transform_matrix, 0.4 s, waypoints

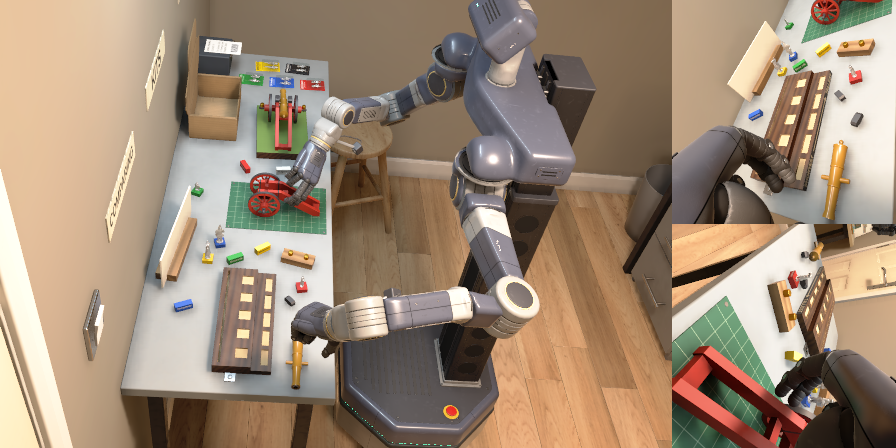R 464 -56 884, 57 -1 -82, 0 100 -1, 59, tips 15 9 125, 24 83 125, 6 83 126, -10 42 58, -22 40 52. L 407 506 989, 0 -1 -100, -65 76 0, 34, tips 15 -22 124, 23 -72 125, 6 -71 125, -10 -40 66, -21 -39 60. Base. Camera 523 1370 2138, -10 -72 -69, -99 2 12
right matrix: -0.823 -0.005 0.568 0.464 -0.010 1.000 -0.006 -0.056 -0.568 -0.010 -0.823 0.884; gripper: 0.059; thumb: 0.015 0.009 0.125; index: 0.024 0.083 0.125; middle: 0.006 0.083 0.126; ring: -0.010 0.042 0.058; little: -0.022 0.040 0.052
left matrix: -0.764 -0.645 -0.002 0.407 -0.645 0.764 -0.006 0.506 0.005 -0.004 -1.000 0.989; gripper: 0.034; thumb: 0.015 -0.022 0.124; index: 0.023 -0.072 0.125; middle: 0.006 -0.071 0.125; ring: -0.010 -0.040 0.066; little: -0.021 -0.039 0.060
base: 0.000 0.000 0.000

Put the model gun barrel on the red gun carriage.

right matrix: -0.824 -0.005 0.567 0.463 -0.010 1.000 -0.006 -0.056 -0.567 -0.011 -0.824 0.937; gripper: 0.064; thumb: 0.015 0.007 0.125; index: 0.024 0.087 0.125; middle: 0.006 0.087 0.125; ring: -0.010 0.040 0.065; little: -0.021 0.039 0.058
left matrix: -0.764 -0.645 -0.002 0.407 -0.645 0.764 -0.006 0.506 0.006 -0.004 -1.000 0.989; middle: 0.006 -0.072 0.125; little: -0.021 -0.040 0.059
